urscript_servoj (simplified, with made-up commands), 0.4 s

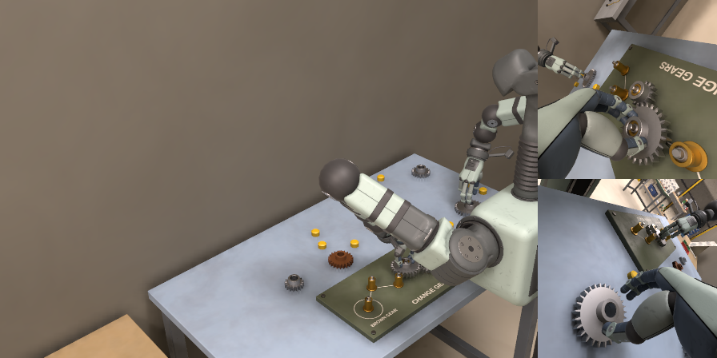R joints 130 58 26 94 44 -53 -154, 409 -331 52, 0 0 -100, -24 97 0, 45, tips 13 10 104, 20 68 105, 5 68 105, -8 34 55. L joints 129 27 31 130 3 -9 -93, 337 52 51, -1 0 -100, 8 100 0, 24, tips 12 -21 104, 20 -57 105, 5 -57 106, -8 -36 47. Torso joints 729. Base. Camera -586 1197 1209, 68 -52 -52, -63 -77 -6
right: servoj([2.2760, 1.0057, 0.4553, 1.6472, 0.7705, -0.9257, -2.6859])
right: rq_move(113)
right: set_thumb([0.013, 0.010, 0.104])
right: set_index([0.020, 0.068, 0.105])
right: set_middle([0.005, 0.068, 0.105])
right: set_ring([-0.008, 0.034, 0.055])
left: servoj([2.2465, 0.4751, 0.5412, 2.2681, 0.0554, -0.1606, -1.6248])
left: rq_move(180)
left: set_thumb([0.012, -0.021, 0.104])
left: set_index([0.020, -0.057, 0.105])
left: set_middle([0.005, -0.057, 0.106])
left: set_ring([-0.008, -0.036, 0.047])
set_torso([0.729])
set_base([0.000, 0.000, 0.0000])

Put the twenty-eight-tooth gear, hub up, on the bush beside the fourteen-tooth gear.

right: servoj([2.2761, 1.0056, 0.4557, 1.6480, 0.7706, -0.9250, -2.6851])
right: set_thumb([0.013, 0.011, 0.104])
right: set_middle([0.005, 0.068, 0.106])
left: servoj([2.2386, 0.4760, 0.5350, 2.2723, 0.0532, -0.1390, -1.6318])
left: rq_move(225)
left: set_thumb([0.016, -0.046, 0.095])
left: set_index([0.018, -0.044, 0.101])
left: set_middle([0.005, -0.043, 0.100])
set_base([0.000, 0.000, 0.0001])
